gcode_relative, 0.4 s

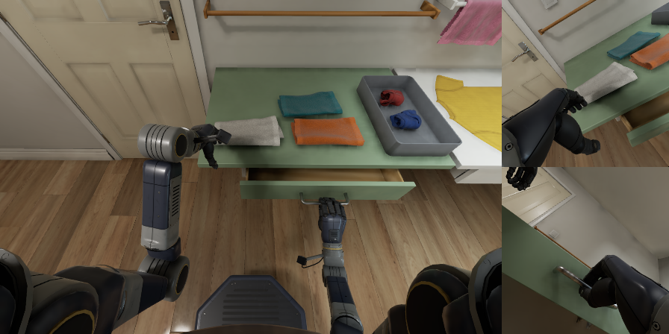R 419 -250 711, 97 0 -23, 23 1 97, 0, tips 15 43 123, 17 54 125, 5 52 124, -13 57 121, -28 59 109. L 488 102 905, 8 -21 -98, -100 0 -9, 72, tips 15 -3 125, 21 -91 126, 4 -91 125, -13 -91 122, -28 -92 108. Base. Head 0 55. Camera 104 0 1380, 57 0 -82, 0 -100 0

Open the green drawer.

T1 G91 G1 X-25.5 Y0.1 Z0.0 A0.0 B0.0 C0.0 S0.4
T2 G91 G1 X0.0 Y0.0 Z0.0 A0.0 B0.0 C0.0 S72.8
M100 (base) 0.3 -0.1 0.0
